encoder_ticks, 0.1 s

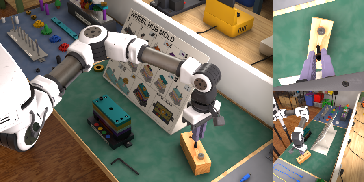R joints -27 99 89 99 81 89 18, 716 -200 990, 0 -1 -100, -100 0 0, 12. Torso joints 677. Base. Camera 56 -748 1861, 47 61 -64, 79 -61 0
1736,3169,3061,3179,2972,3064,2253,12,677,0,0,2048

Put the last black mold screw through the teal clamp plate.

1736,3172,3058,3179,2968,3067,2253,0,677,0,0,2048
